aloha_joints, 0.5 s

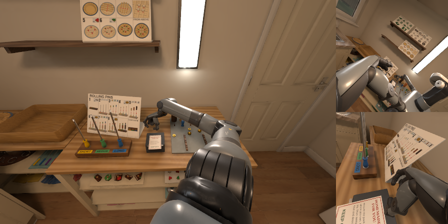R joints -13 67 14 89 90 -58 -3, 478 -565 115, -2 34 -94, 99 -10 -5, 21, tips 17 20 107, 26 71 108, 6 44 74, -13 40 66. L joints 16 59 68 114 -39 102 -105, 169 295 632, -27 -93 -24, -96 28 -1, 96, tips 17 13 122, 29 -106 123, 6 -107 125, -18 -107 121. Torso joints 669. Base. Head -62 34. Camera 91 -78 662, 39 -73 -56, -88 -47 0
[0.284, 1.037, 1.185, 1.992, -0.672, 1.782, -1.829, 1.00, 0.017, 0.013, 0.122, 0.029, -0.106, 0.123, 0.006, -0.107, 0.125, -0.018, -0.107, 0.121, -0.220, 1.174, 0.252, 1.552, 1.567, -1.018, -0.055, 0.22, 0.017, 0.020, 0.107, 0.026, 0.071, 0.108, 0.006, 0.044, 0.074, -0.013, 0.040, 0.066, 0.669, 0.000, 0.000, 0.000, -1.082, 0.593]

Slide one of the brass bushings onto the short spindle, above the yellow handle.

[0.284, 1.038, 1.185, 1.992, -0.672, 1.782, -1.829, 1.00, 0.017, 0.013, 0.122, 0.029, -0.106, 0.123, 0.006, -0.107, 0.125, -0.018, -0.107, 0.121, -0.182, 1.146, 0.340, 1.198, 1.706, -1.185, -0.493, 0.20, 0.017, 0.021, 0.108, 0.026, 0.071, 0.109, 0.006, 0.044, 0.075, -0.013, 0.040, 0.067, 0.669, 0.000, 0.000, 0.000, -1.080, 0.594]
